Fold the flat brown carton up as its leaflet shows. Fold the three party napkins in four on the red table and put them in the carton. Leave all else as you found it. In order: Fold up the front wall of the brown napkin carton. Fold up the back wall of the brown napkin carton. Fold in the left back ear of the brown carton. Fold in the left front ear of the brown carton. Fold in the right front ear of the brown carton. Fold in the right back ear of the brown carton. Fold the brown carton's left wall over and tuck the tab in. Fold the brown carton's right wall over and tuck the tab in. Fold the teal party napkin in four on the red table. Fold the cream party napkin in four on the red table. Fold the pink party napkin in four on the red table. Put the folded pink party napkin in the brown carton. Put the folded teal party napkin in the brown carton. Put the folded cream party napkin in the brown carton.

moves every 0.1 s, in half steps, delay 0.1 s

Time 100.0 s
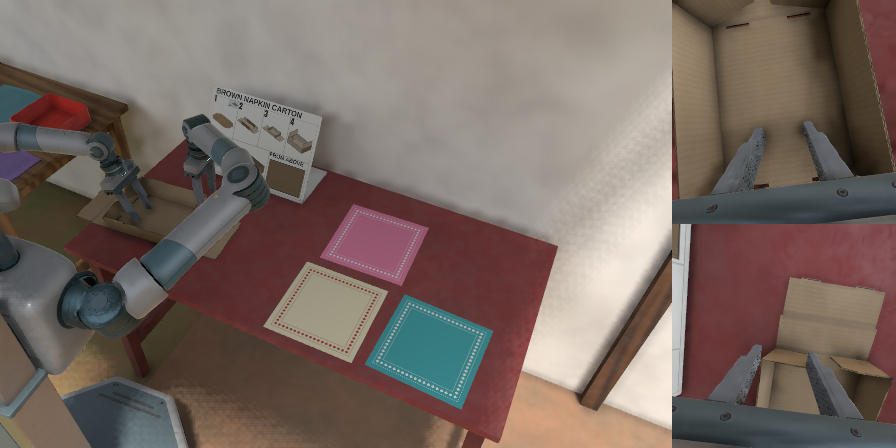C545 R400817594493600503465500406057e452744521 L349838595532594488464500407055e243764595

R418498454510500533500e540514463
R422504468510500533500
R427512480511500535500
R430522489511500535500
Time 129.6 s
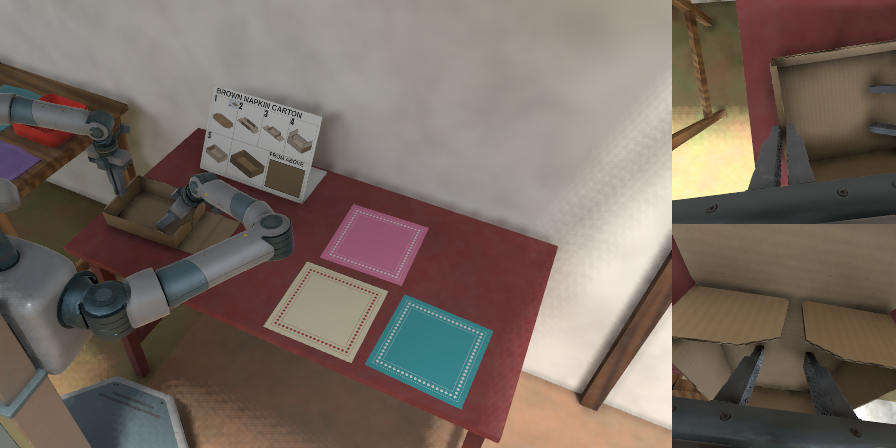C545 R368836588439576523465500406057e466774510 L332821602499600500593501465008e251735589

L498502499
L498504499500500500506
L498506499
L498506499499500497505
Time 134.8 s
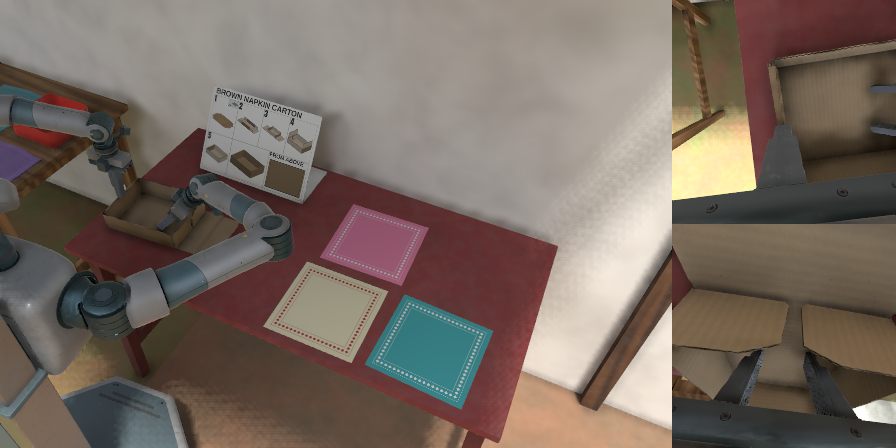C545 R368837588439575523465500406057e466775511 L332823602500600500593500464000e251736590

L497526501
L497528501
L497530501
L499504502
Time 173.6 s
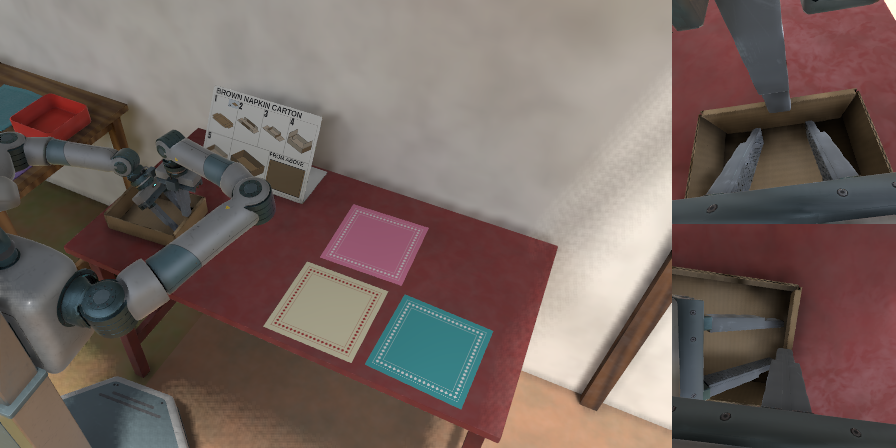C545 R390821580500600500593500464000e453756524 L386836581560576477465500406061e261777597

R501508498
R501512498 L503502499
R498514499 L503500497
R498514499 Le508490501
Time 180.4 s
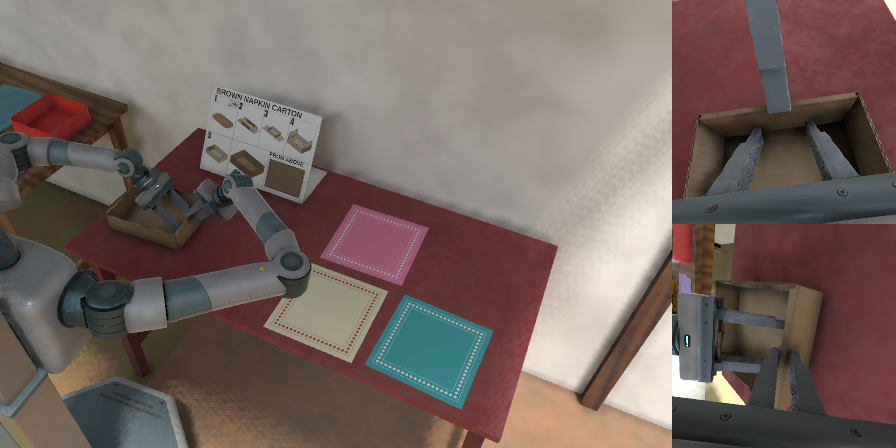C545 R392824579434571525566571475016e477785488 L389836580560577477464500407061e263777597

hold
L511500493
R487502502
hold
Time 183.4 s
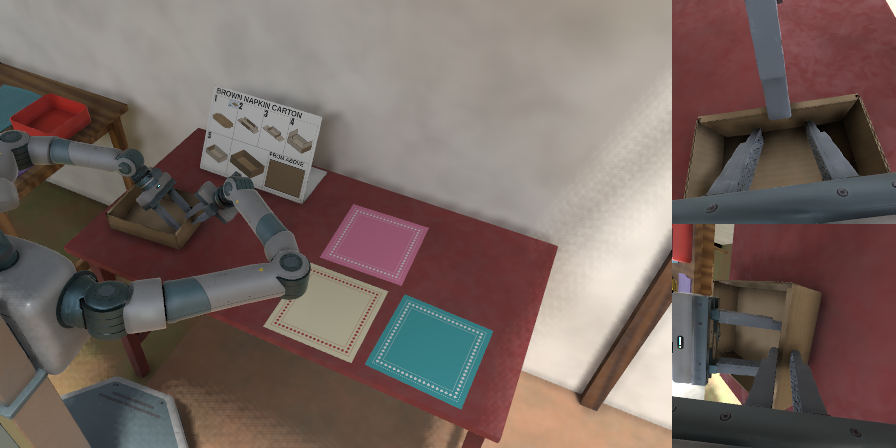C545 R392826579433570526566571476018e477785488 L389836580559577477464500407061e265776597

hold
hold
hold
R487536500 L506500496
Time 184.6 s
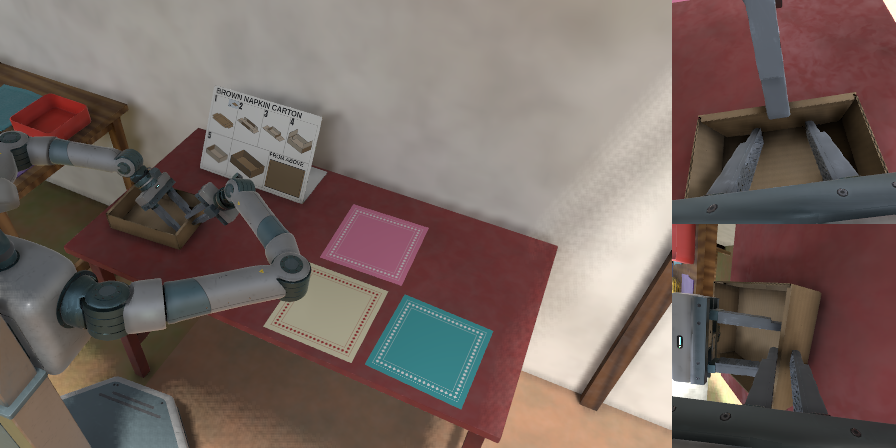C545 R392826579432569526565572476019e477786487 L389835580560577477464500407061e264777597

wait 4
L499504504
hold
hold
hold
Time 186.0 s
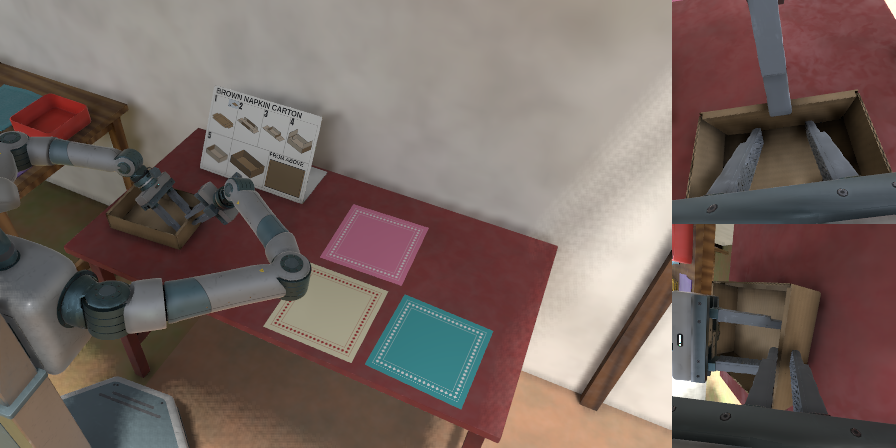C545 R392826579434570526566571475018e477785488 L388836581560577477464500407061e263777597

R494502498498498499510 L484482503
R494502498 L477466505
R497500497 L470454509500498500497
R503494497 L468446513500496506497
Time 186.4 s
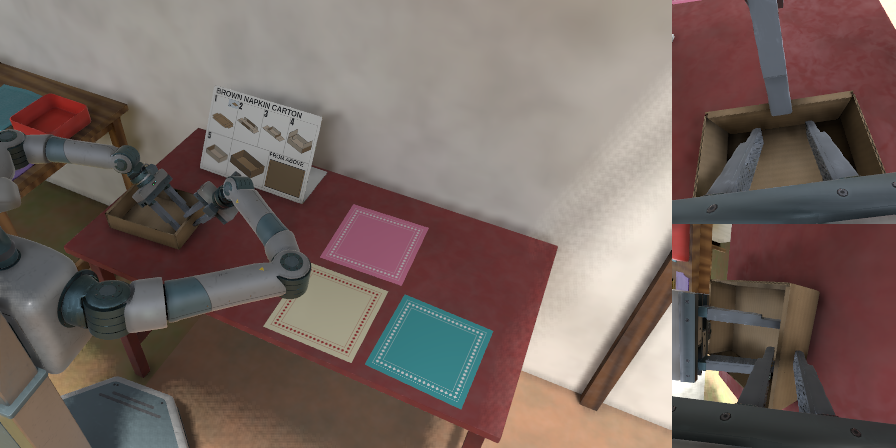C545 R392826579434571524566571475028e477785488 L385831582560576477464500407060e260774597

R508488494 L470442513501494511500
R515482494499500497500 L472434516500492519500
R520476492497500495506 L470430522501490523500e516414495
R525468489497500491500 L467436525499486527500
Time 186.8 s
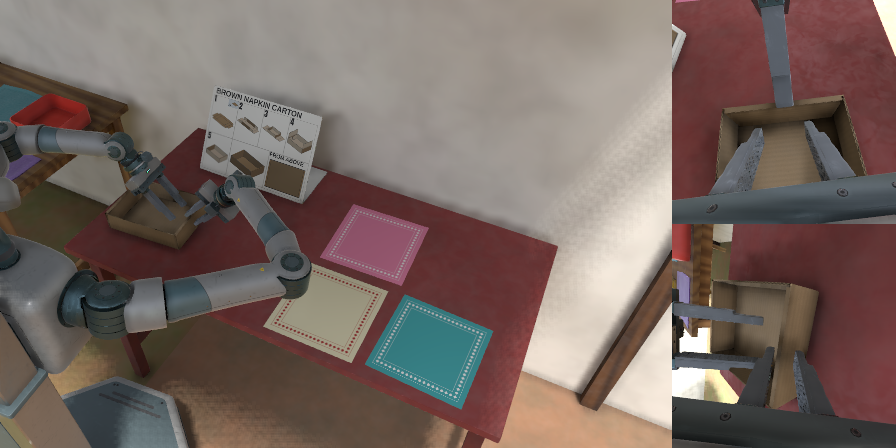C545 R394823578434571524567570475030e477784487 L381821585554581480468497405058e259765597

R528462486496500488507 L468448527500484525500
R525460489496500486500 L470462528498480525500
R516464490494500485500 L470472532498476520500
R507468492493500483500 L473478535498472520500
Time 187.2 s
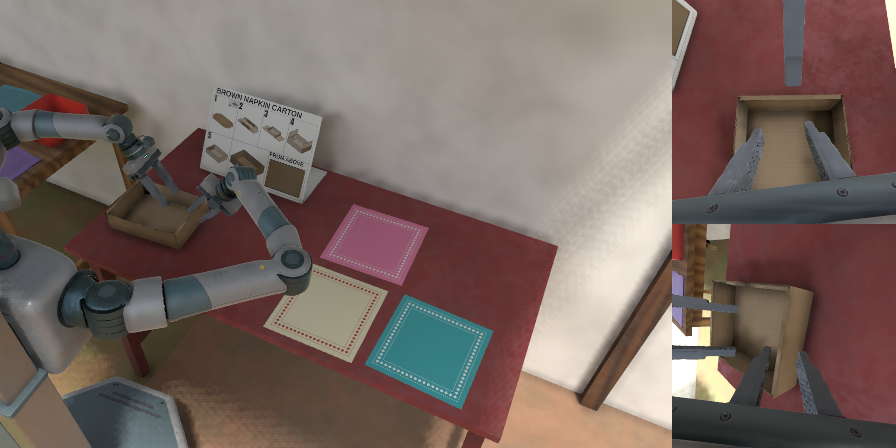C545 R398818577439576523571565473037e478780487 L377814589545588483477493403058e260756596

R499472491494500481504 L474480540498472518500
R493474489492500479500e490454524 L476480541498472518500e513470494
R490476486492500479503e490452524 L477482543496472518500e520462492
R485478482492500480500 L479486544496472518500
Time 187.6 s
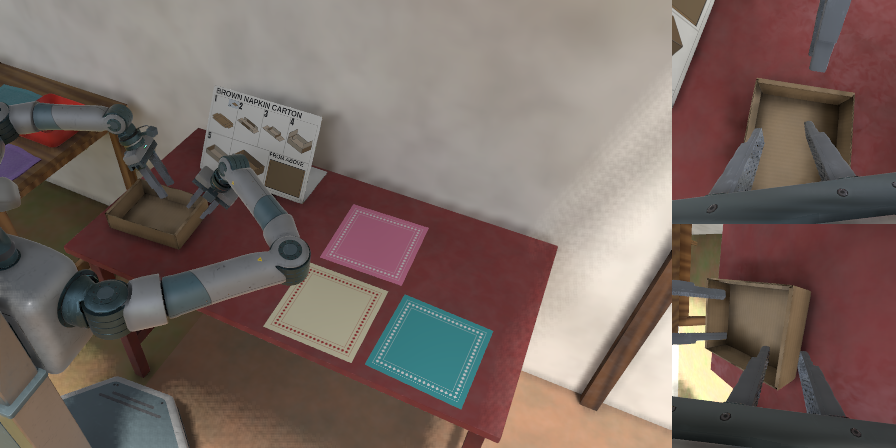C545 R399813575447582520577557471044e477774490 L373810595538592489494490401058e262750595

R484478480492500480500 L481486544496472518500
R482482477492500479500 L482488542498472518500
R480482477492500479504 L484490543498472518500
R477486475492500479500 L484492541498472518500
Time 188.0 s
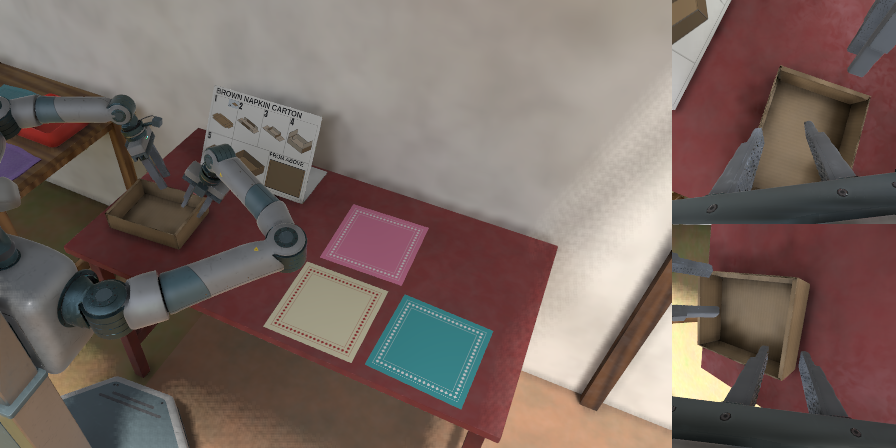C545 R396809572458589515584545468048e474765495 L370807604529595492513488402058e266744593

R476488477494500481500 L487492540496472518500
R474492477492500480500 L488494536496472518500
R474494477492500480504 L489496532496472518500
R470498475492498479500 L491498527498472518500
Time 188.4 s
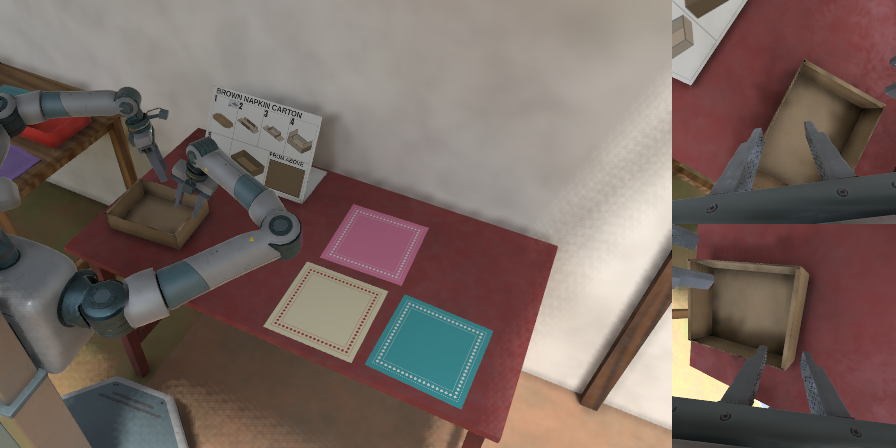C545 R392807568468594512588534466052e471760501 L368806610520598494529488405058e272741592

R464498475494498479500 L492500523499472516500
R456500475494498479500 L496500518499472515500e542480489
R449500477494498481503 L499500516499470510500e535480489
R444502479492498480500 L499500515499468508500e528484490
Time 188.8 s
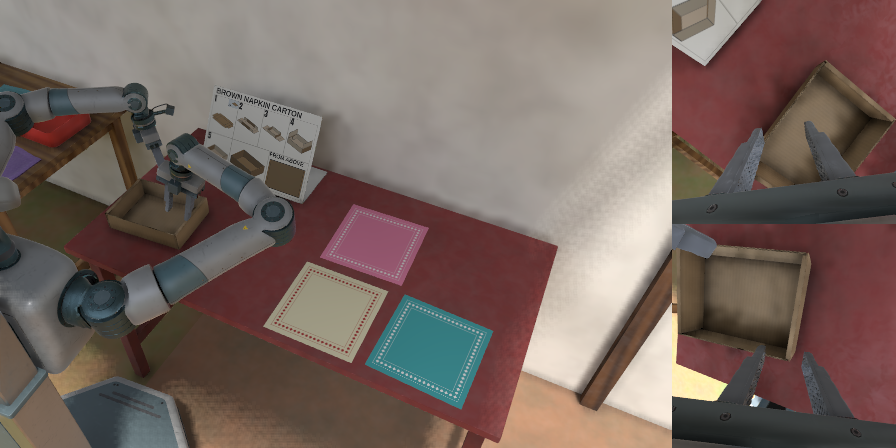C545 R386807564479598508591522466055e465754508 L368806613513599496545490411058e278738591

R441502482492498480500 L499502515500468506500e523492493
R441502487494500481500 L500502513501468504500e521492494
R442502489493500483500 L499502515501468504500e523492493
R445500494496500488500e446468548 L502502513501468504500
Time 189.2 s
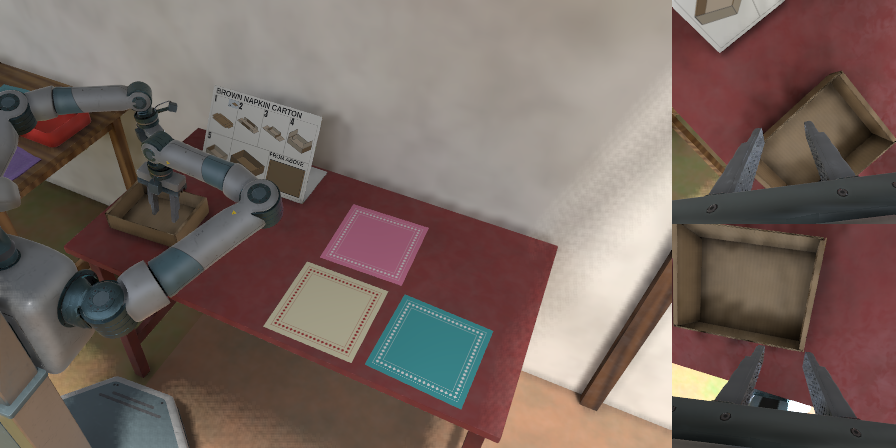C545 R377807562490599504593511466055e456749518 L368806616510599497561492421058e281737590

R446502499496500492500 L503502511500468506500
R444502503497500495500 L501504511500468506500
R443502506497500495500 L501504511500466506500
R442502508 L499504508500466506500
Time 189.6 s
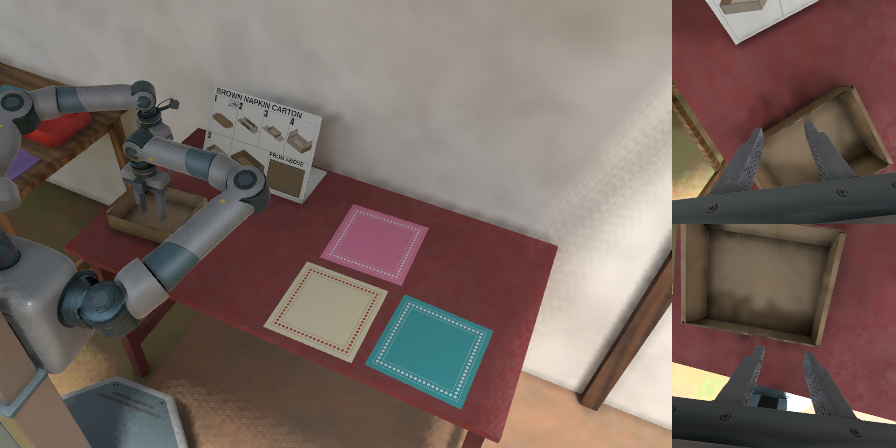C545 R368807562494600502594506466055e448745525 L369806618507600499575494434058e284736589

R442504510499500496500 L499504508500466506500
R441504512499500496500 L497506508500468506500
R442504515500498494500 L499508508501468504500
R441504518498500493500 L498508506501468504500
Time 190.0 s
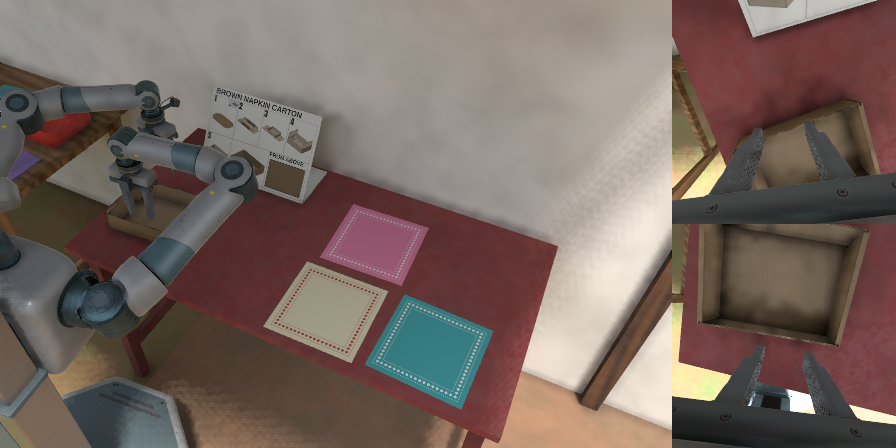C545 R360807564496600501594504466055e441744530 L369807619503600499585497447058e287736588

R443506519e442486536 L499508504501468504500e523494493
R452506518499500496500 L499508502501474504500e521492492
R463504515 L499506502501480504500
R478504510 L498504499499488502500
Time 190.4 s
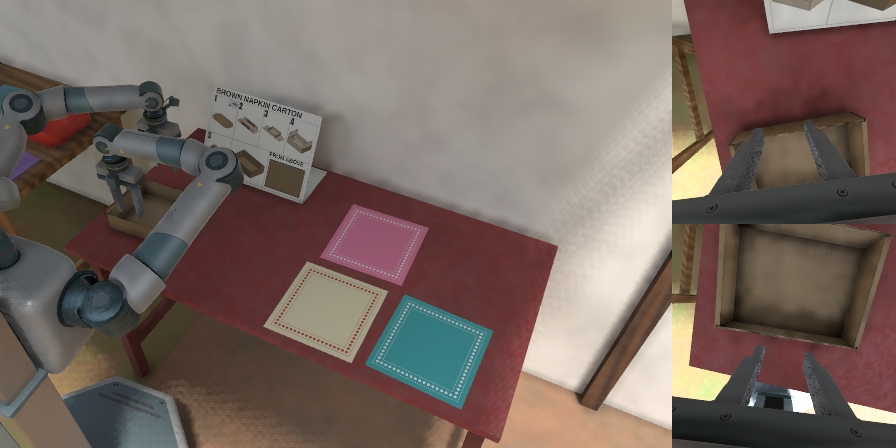C545 R351808567500600500594500466055e430742538 L369808620501600500593500463058e290735587

R488502504500500500500
hold
hold
hold
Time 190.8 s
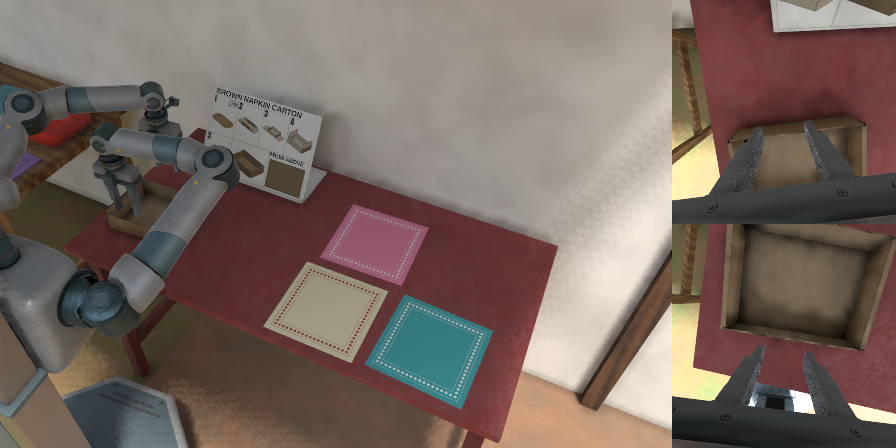C545 R350808568500600500594500466055e429742538 L369808620500600500594500465058e291735587

hold
hold
hold
L497500497
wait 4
B500497500
B499493499
B498487498
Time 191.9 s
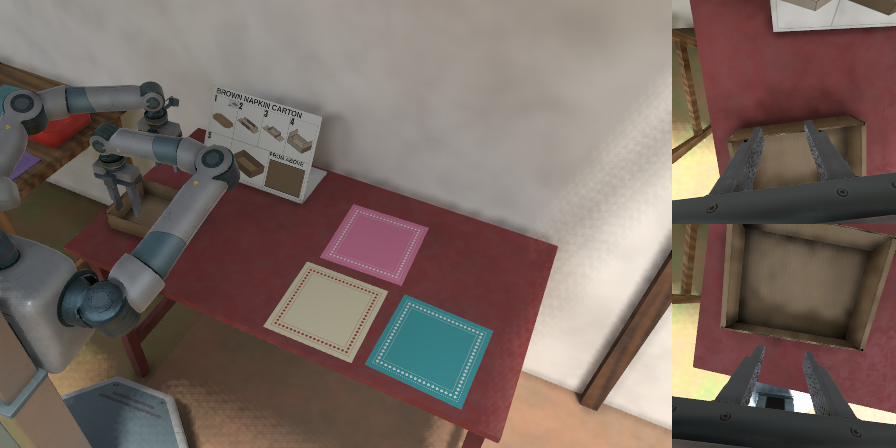C545 R351808568500600500594500466055e430742538 L370808620500600500594500465058e292735587

B497481498
B497476498
B497472498
B496468497
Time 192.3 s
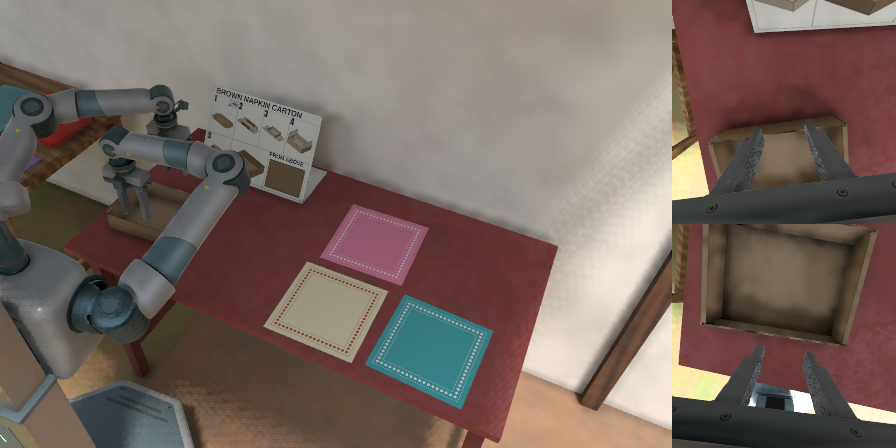C545 R361809564500600499594500465055e440742532 L380809615500600499594500465058e302735582

B495462496
B494457495
B493452495
B493448495
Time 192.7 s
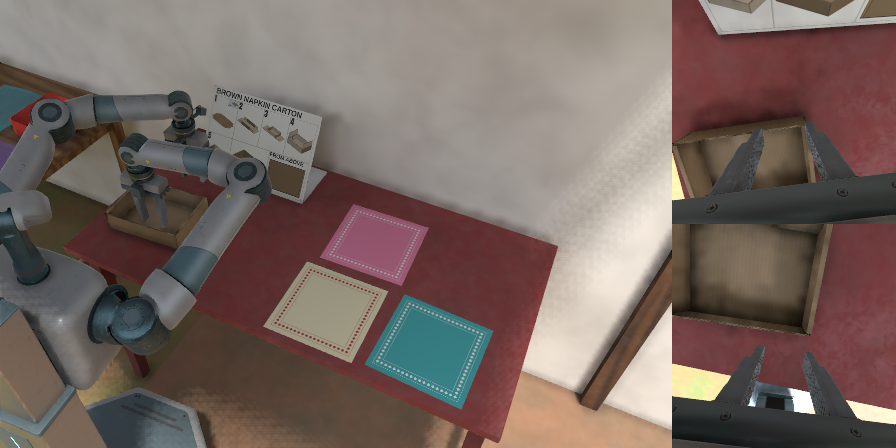C545 R378808554500600500593500464055e456742522 L398808606500600500593500463058e319734574

B493445494
B492441494
B491438494
B491435493
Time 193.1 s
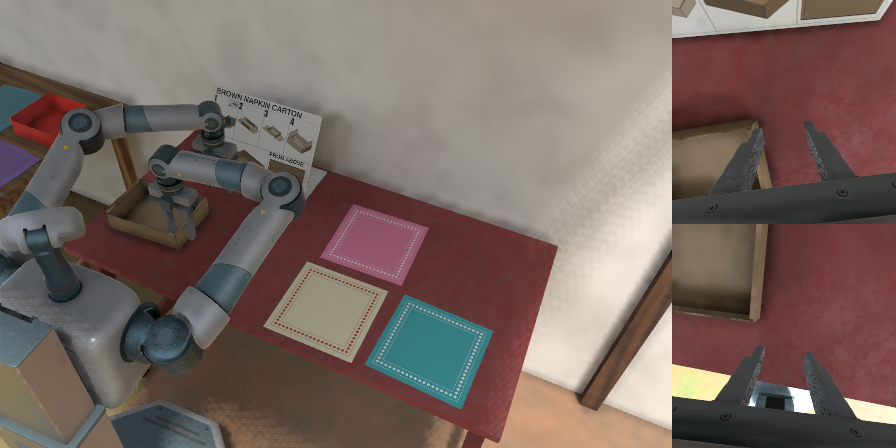C545 R402808541500600500593500462055e480742508 L422808593500600500592500462058e343734562

B491432492
B491430493
B490428493
B490426492
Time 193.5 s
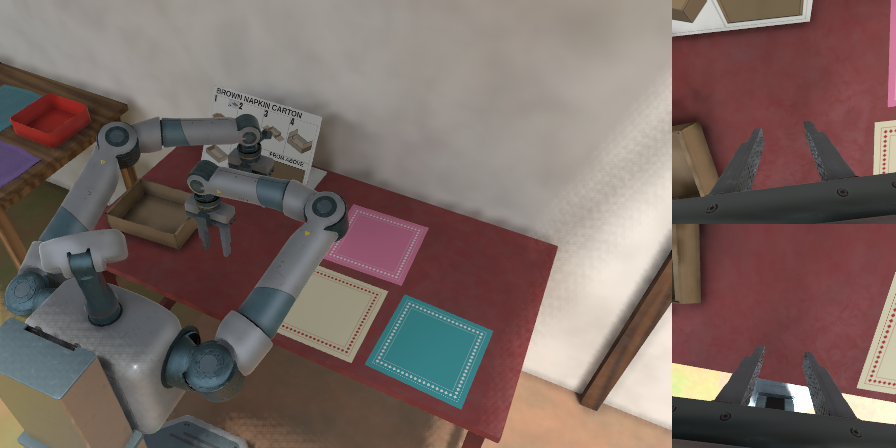C545 R430808525500600500592500460055e507742491 L452808576500600500592500460058e372734548

B490425492
B490425492
B489424492
B489424492
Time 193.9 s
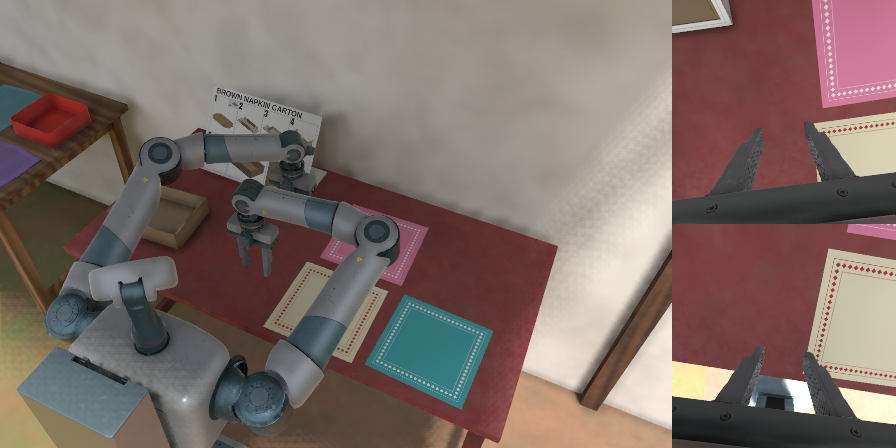C545 R460808508500600500591500458055e537742471 L483808558500600500591500458058e402734531

B490425492
B490426492
B490427493
B490428493
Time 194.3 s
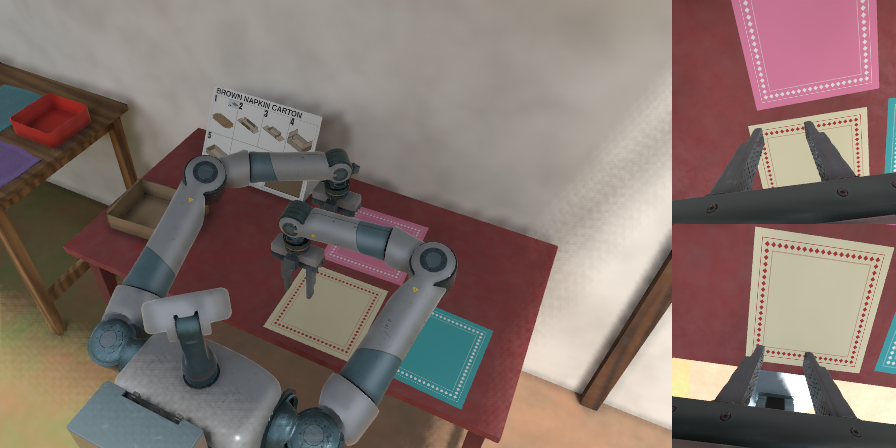C545 R486808491500600500590500456055e558742456 L510808541500600500590500456058e425734518

B491430493
B491432493
B491435493
B491438493
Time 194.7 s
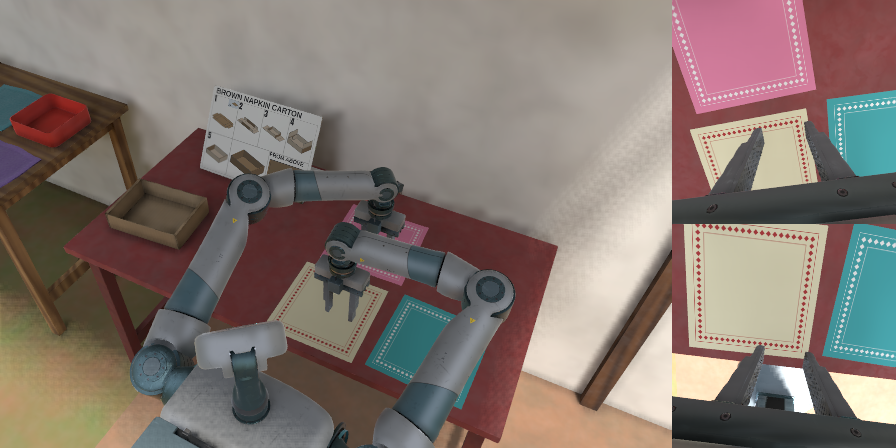C545 R517808472500600500589500454055e591742432 L542808521500600500589500454058e460734498

B492442494
B493445494
B494449495
B494453495
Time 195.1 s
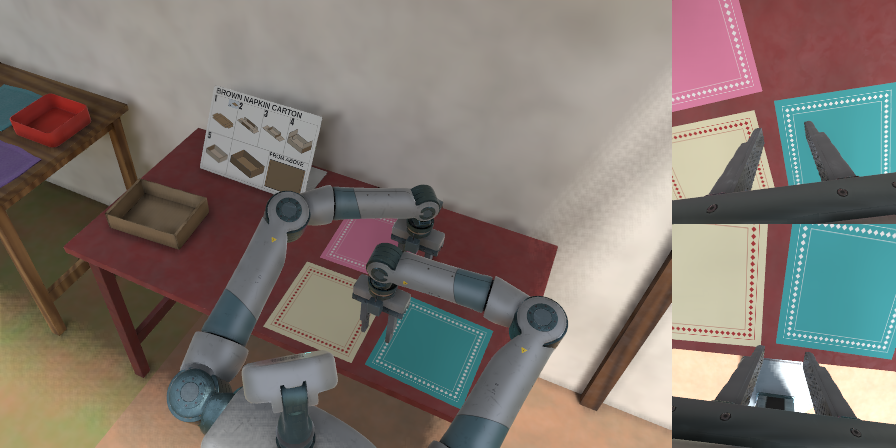C545 R538808457500600500588500453055e612742416 L564808506500600500588500452058e482734484

B494458496
B495462496
B496467496
B496472497
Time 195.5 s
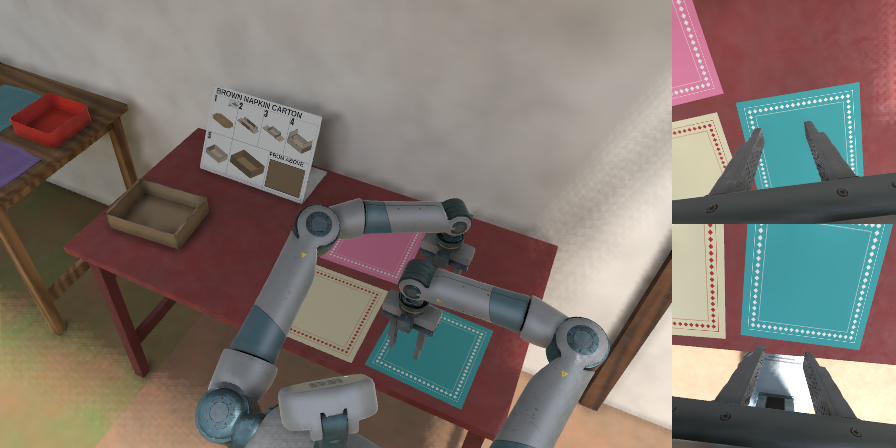C545 R553808447500600500588500452055e626742405 L580808495500600500587500451058e497734475

B497478498
B498483498
B498488498
B499493499
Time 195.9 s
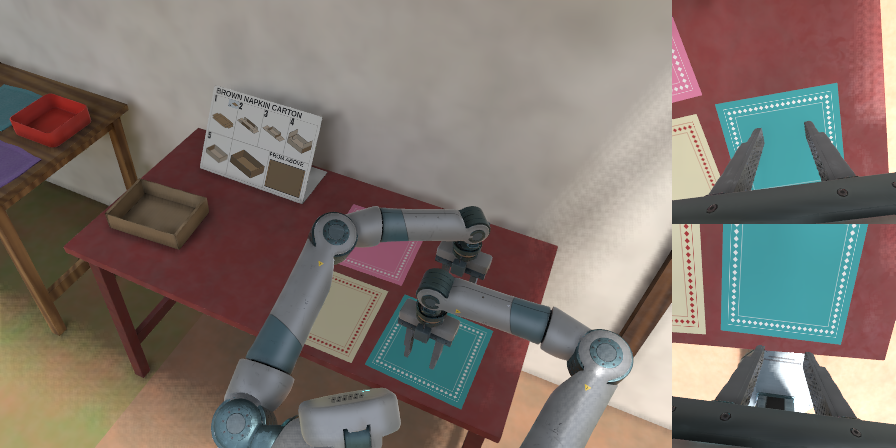C545 R560808442500600500587500451055e633742399 L587808490500600500587500451058e504734470

hold
hold
hold
hold
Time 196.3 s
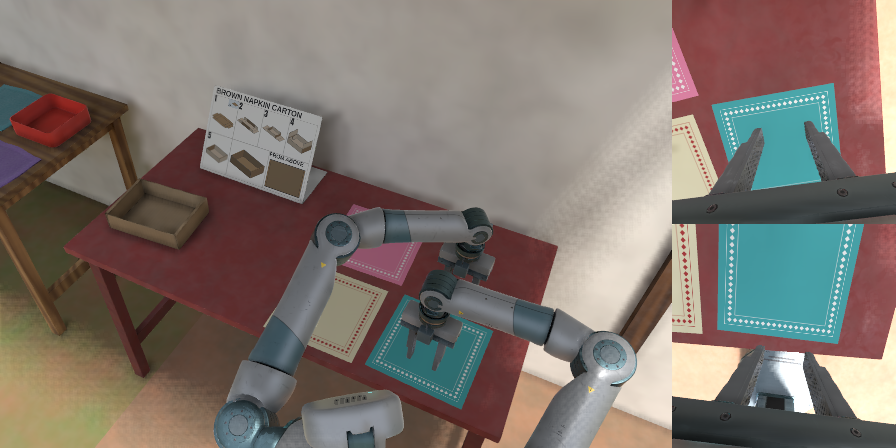C545 R560808441500600500587500451055e633742399 L587808490500600500587500451058e504734470

hold
R499514504 L499514504
R499530510 L496530513
R496550518500498500500 L493550521500498500500
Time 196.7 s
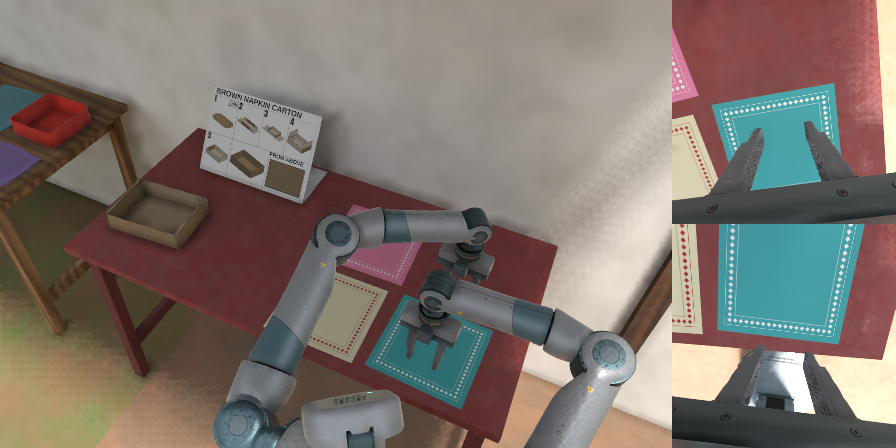C545 R560810442500600500587500451055e633743399 L587810490500600500587500451058e504735470

R498562520 L492562525
R498568520 L494568525500496500500
R499572516500498500500 L494570523e508538509
R497572514 L496572518502496501500e510540508
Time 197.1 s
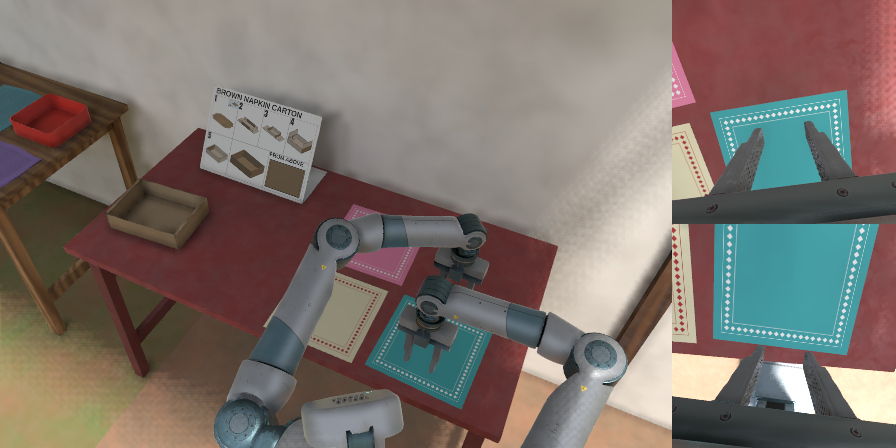C545 R560820446500600499588500452055e632750402 L586820495500600499588500452058e505742472

R499574510502498501500 L496574511e513538506
R498574506503498499500 L497576508
R499572502 L497572503
R498562499 L498562499
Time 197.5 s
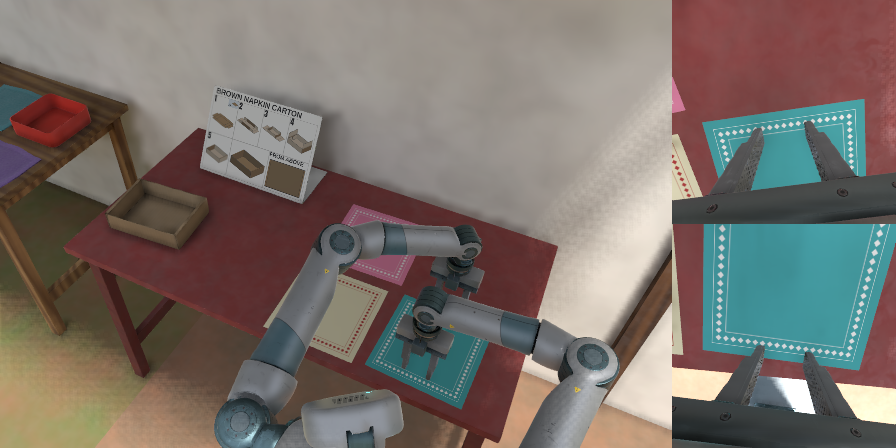C545 R560830447500600500588500453055e632755404 L586831497500600500588500453058e505746473

R499548497 L498548499
L499530497
R499514497
hold
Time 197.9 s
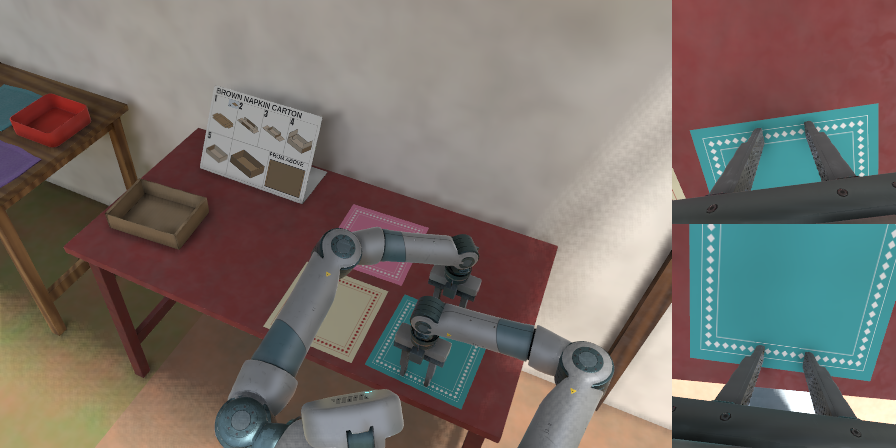C545 R560838447500600500588500453055e632761405 L586838497500600500588500453058e506751474

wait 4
R501502498
hold
hold
R501502498 L498502499
R501504498 L498504499
L498508499
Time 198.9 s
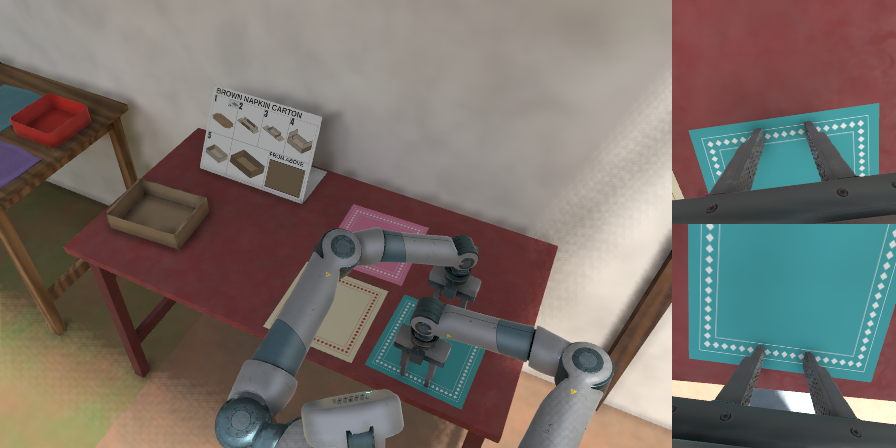C545 R560838447500600500588500453055e632761405 L586838497500600500588500453058e506752474

R501506498 L501510498
L501510498
R499506497 L501508498
R498506499 L499510497
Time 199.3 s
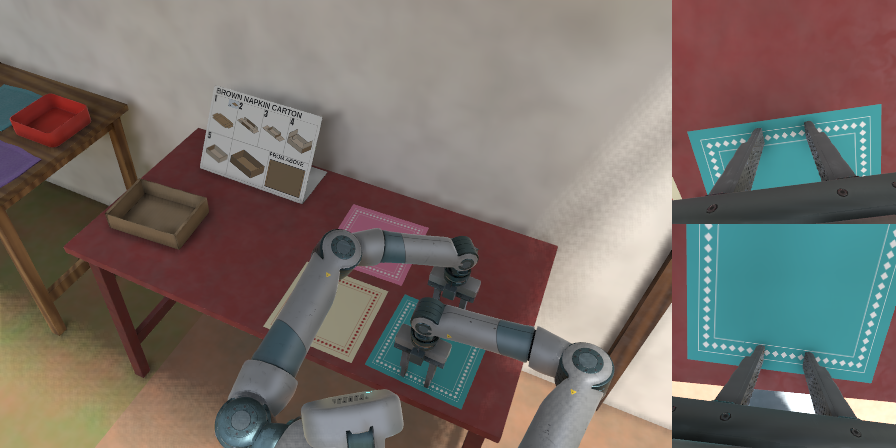C545 R560839447500600500588500453055e632762405 L586839497500600500588500453058e506752474

R498508499
R500508500500500500493 L499508497500500500490
L499508497500500500490
hold
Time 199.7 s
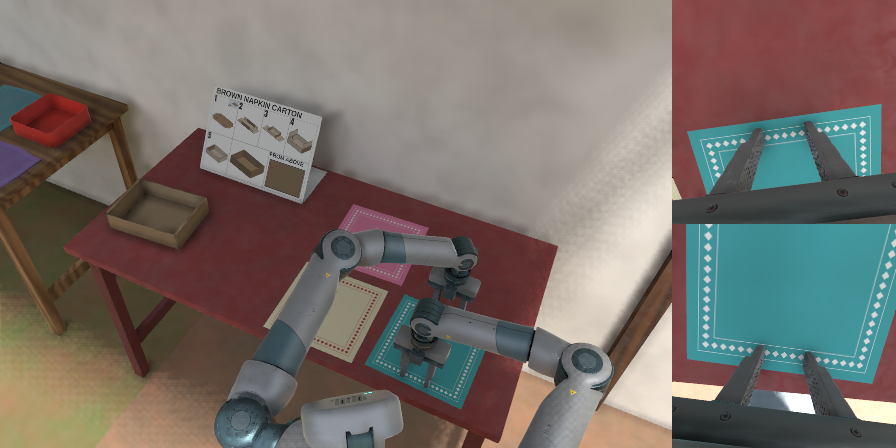C545 R560839447500600500588500453048e632762405 L586839497500600500588500453048e506752475

R501506498 L499508497500500500503
R501506498500500500490 L499508497500500500493
R501506498500500500490 L499508497500500500490
R501506498500500500503
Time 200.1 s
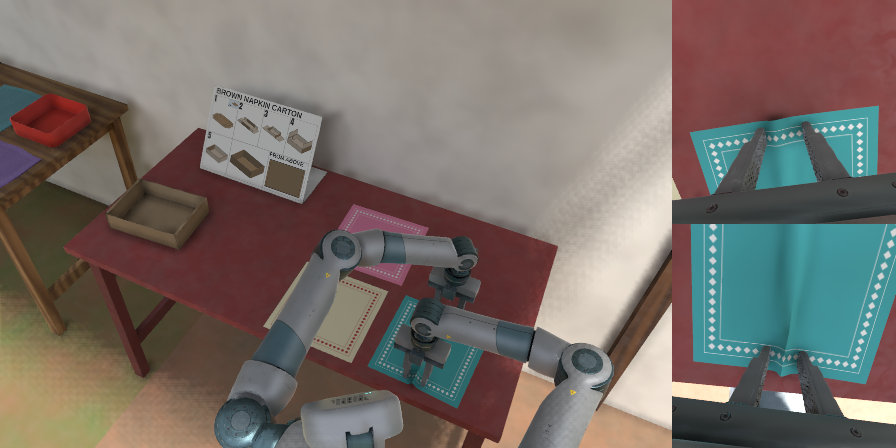C545 R560839447500600500588500453039e632762405 L586839497500600500588500453041e506752475

hold
R501506498500500500490 L498506499500500500493
R501506498500500500490
hold
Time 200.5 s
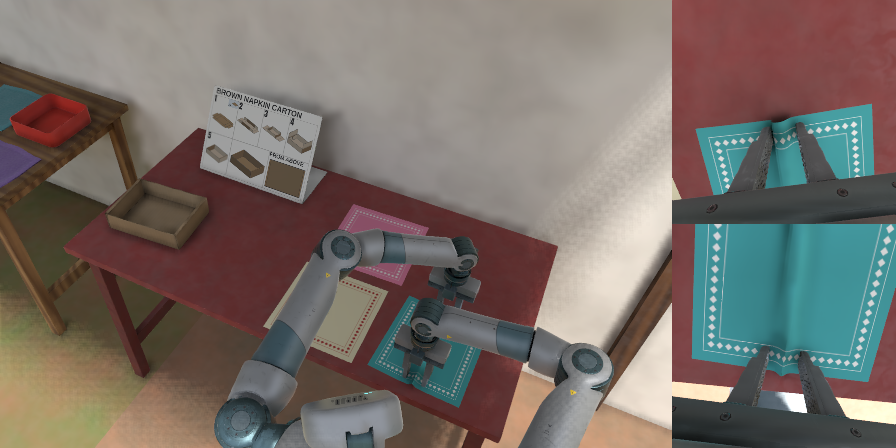C545 R560839447500600500588500453031e632762405 L586839497500600500588500453034e506752475

R499506497500500500503 L499508497
R501506498500500500495 L499508497500500500492
hold
hold
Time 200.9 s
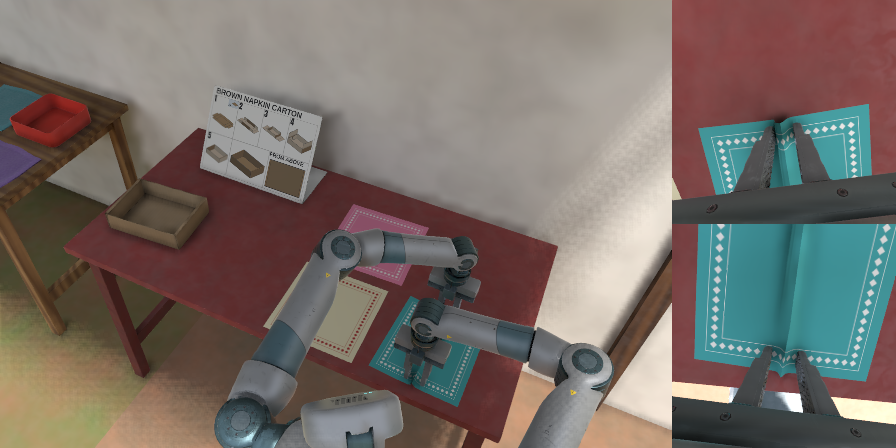C545 R560839447500600500588500453027e632762405 L586839497500600500588500453027e506752475

hold
R498506499500500500492 L498506499500500500493
hold
L498508499
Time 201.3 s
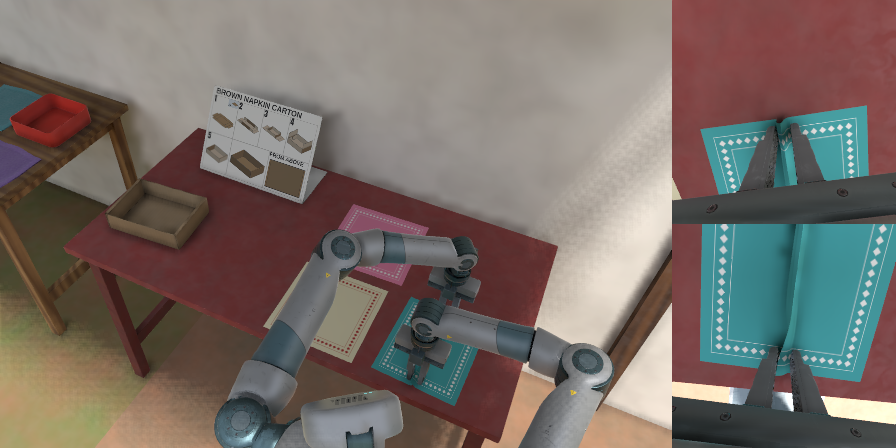C545 R560839447500600500588500453019e632762405 L586839497500600500588500453020e506752475

hold
R501506498500500500493 L499508497500500500493
hold
hold
